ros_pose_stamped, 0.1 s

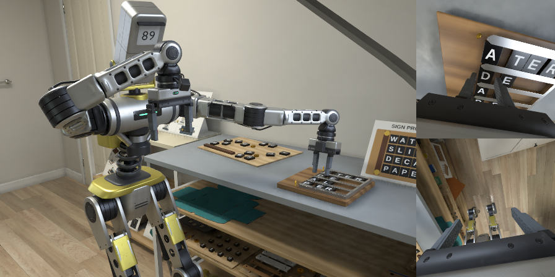R 386 -120 307, 0 0 -100, 0 -100 0, 110. L 505 502 50, 0 -21 -98, 100 -1 0, 40. Base. Camera 1125 -717 519, -69 68 -24, 71 70 -4
right_pose: {position: {x: 0.3857, y: -0.1196, z: 0.3069}, orientation: {x: -1.000, y: 0.001, z: 0.000, w: 0.000}}
right_gripper: {position: 0.1100}
left_pose: {position: {x: 0.5051, y: 0.5025, z: 0.0504}, orientation: {x: 0.706, y: 0.700, z: -0.074, w: 0.075}}
left_gripper: {position: 0.0400}
base: {forward: 0.0000, left: 0.0000, turn_left: 0.000}

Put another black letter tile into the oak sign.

right_pose: {position: {x: 0.3855, y: -0.1200, z: 0.3069}, orientation: {x: -1.000, y: 0.001, z: 0.000, w: 0.000}}
left_pose: {position: {x: 0.4999, y: 0.5063, z: 0.0797}, orientation: {x: 0.715, y: 0.691, z: -0.075, w: 0.070}}
base: {forward: 0.0001, left: -0.0001, turn_left: 0.000}
